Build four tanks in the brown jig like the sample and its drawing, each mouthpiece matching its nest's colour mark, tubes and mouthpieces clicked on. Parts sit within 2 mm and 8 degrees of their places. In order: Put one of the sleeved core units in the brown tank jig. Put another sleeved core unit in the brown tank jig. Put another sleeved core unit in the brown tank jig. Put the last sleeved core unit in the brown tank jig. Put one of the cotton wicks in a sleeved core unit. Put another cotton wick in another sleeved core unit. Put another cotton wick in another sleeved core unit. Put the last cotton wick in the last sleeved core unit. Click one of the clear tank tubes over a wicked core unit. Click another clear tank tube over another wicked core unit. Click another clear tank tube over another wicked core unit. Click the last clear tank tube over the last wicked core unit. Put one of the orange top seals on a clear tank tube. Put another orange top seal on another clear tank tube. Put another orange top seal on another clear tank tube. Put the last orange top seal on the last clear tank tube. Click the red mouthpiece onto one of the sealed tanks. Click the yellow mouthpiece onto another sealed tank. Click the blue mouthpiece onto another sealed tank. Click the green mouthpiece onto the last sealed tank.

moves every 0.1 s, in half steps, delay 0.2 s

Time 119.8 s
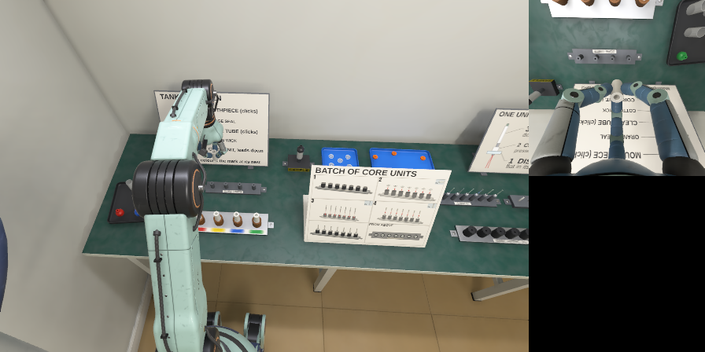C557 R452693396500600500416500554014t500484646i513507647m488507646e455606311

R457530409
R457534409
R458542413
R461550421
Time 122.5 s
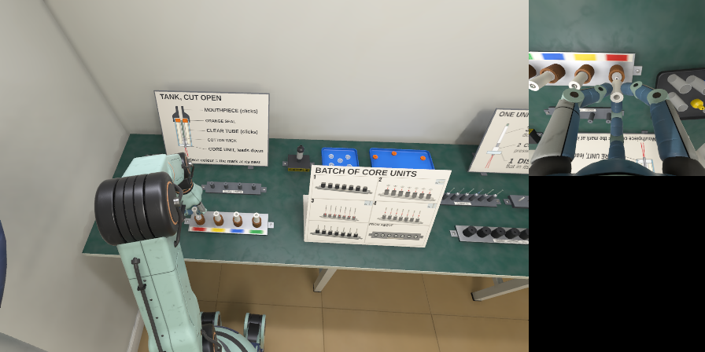C557 R435724361500600500416500554014t500484646i513507647m488507646e449600302

R500520500
R500512500
R500508500
hold
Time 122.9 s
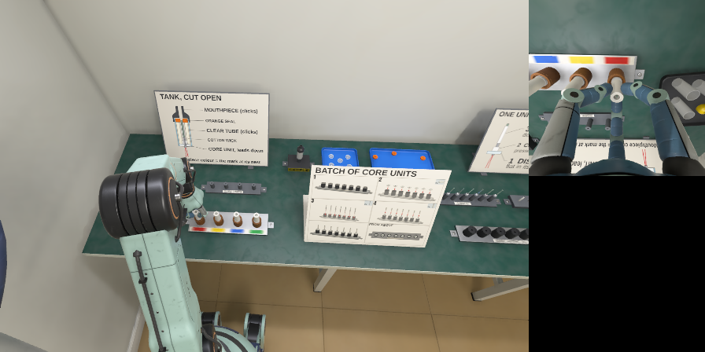C557 R435728361500600500416500554014t500484646i513507647m488507646e449601304

R500502500
hold
Ri494498497
hold
Rt500504498i495498498m505498498
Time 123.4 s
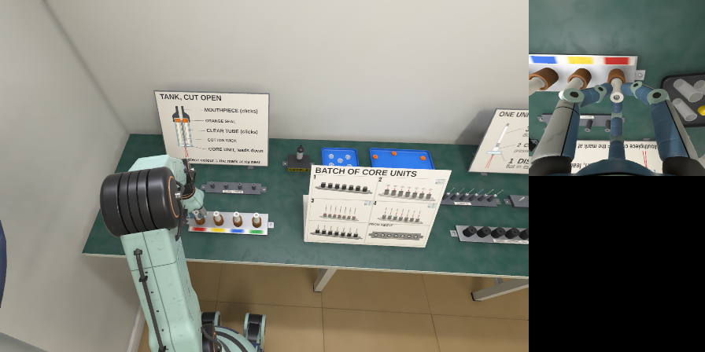C557 R435729361500600500416500554014t500484646i513507647m488507646e449602305

Rt500501499i498499499m502499499
Rt500499500i501500500m499500500
Rt500497500i503501500m497501500
Rt500495500i504502500m496502500
Rt500489500i510506500m490506500
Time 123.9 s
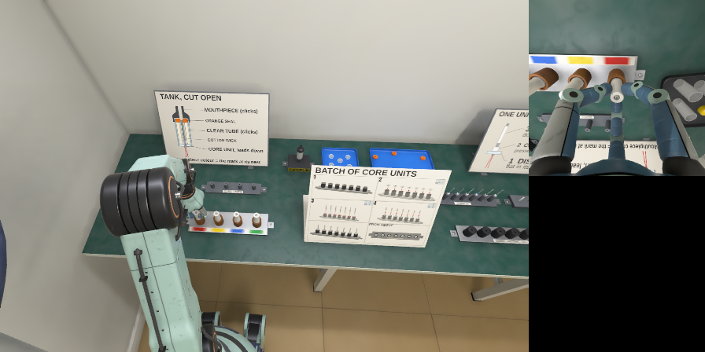C557 R435729361500600500416500554017t500483646i514508647m486507647e449602305

Rt500492500i508505500
Ri505503500m494504500
hold
hold
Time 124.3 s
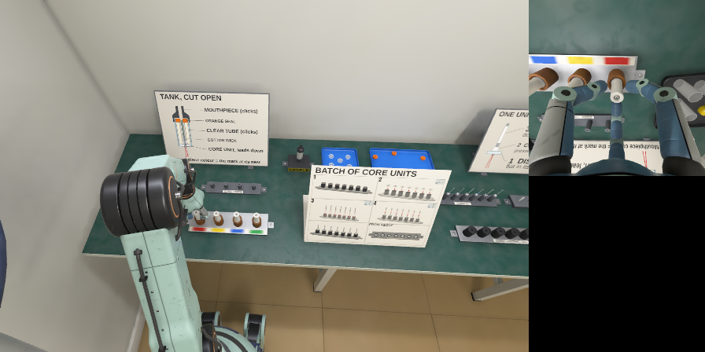C557 R435729361500600500416500554036t500474646i523513647m478512646e449602305

R500496500
R500478500
R496460500499502498500
R468456506
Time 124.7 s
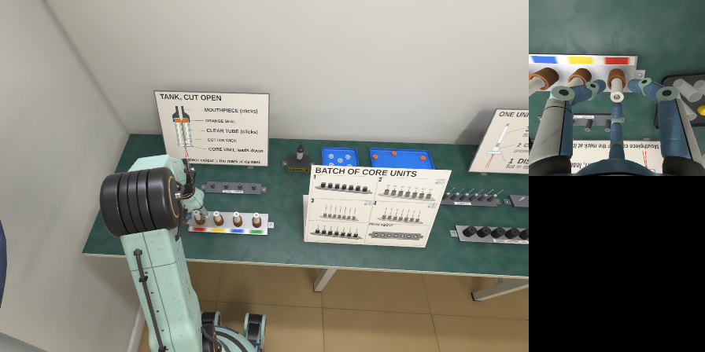C557 R435727361500600500416500554038t500473646i523513647m476513646e449601303

R438462513500504500500
R415482519
R403500522500504500500
R401514520500506500500
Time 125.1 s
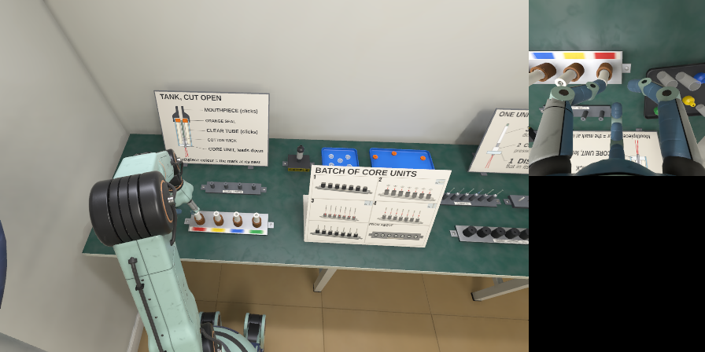C557 R424720363501600500417501556038t500473646i523513647m476513646e445600302

R405522519501506502500
R424530514501504502500
R446534510
R472528506501502502500
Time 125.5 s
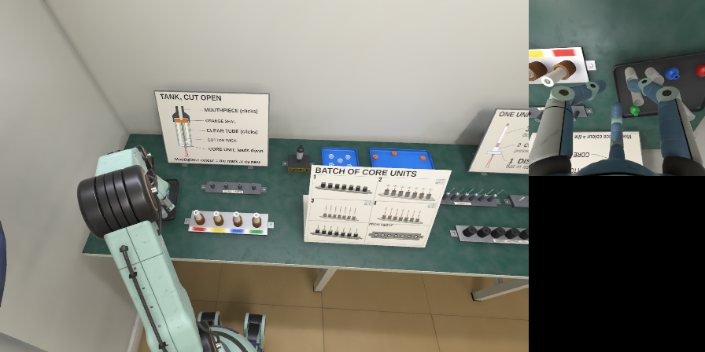C557 R404724367501600499419501559038t500473646i523513647m476514646e436607308

R492520501
R500512500
hold
R500504500
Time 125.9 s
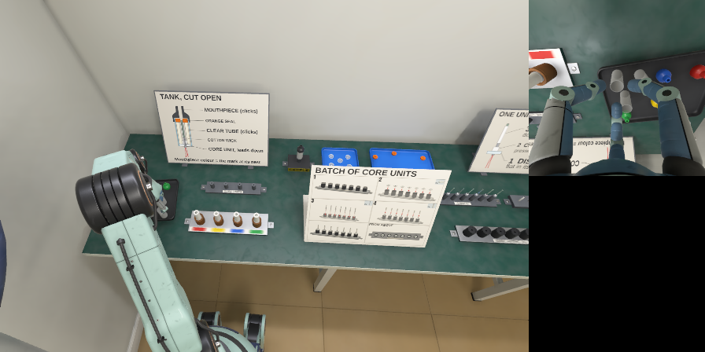C557 R400729368500600500420500560038t500473646i523513647m476514646e433610311

R500502500
hold
hold
R502504499
R502508499
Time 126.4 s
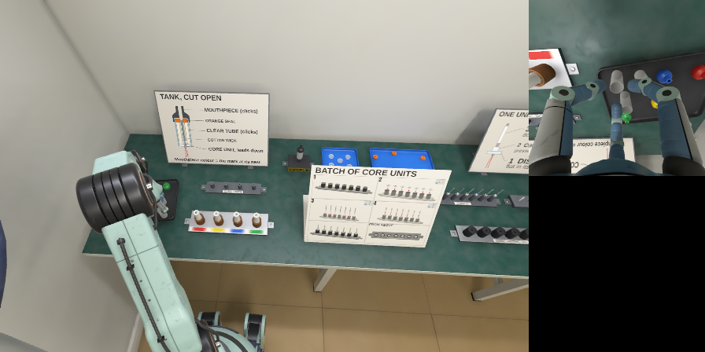C557 R400729368500600500420500560038t500473646i523513647m476514646e433610311

R502512499
R500516500
R500522500
R500524500
